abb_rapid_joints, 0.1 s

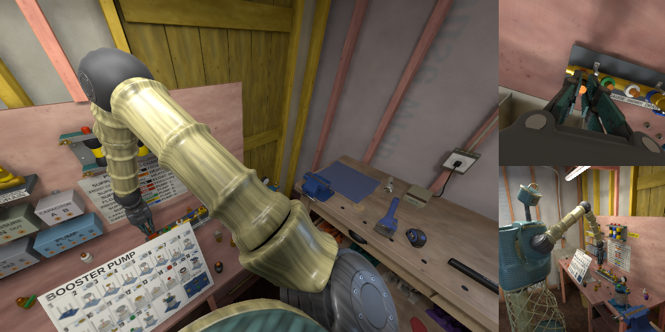R joints 124 -5 8 96 -9 -28 24, 769 -111 125, 0 -1 -100, -14 -99 1, 11. Torso joints 755. Base. Head -49 35. Camera 109 -67 820, 53 -62 -58, -76 -65 0
MoveAbsJ [124.2,-5.0,7.8,96.3,-9.0,-28.1,24.3], vmax, fine, tool0;
g_MoveTo 11.0;
Set_torso [755.1];
Set_base [0.0,0.0,0.0];
Set_head [-49.2,35.4];

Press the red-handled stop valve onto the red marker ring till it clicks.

MoveAbsJ [124.4,-4.9,7.9,96.3,-9.1,-28.2,24.1], vmax, fine, tool0;
g_MoveTo 0.0;
Set_torso [755.9];
Set_base [-0.1,0.0,0.0];
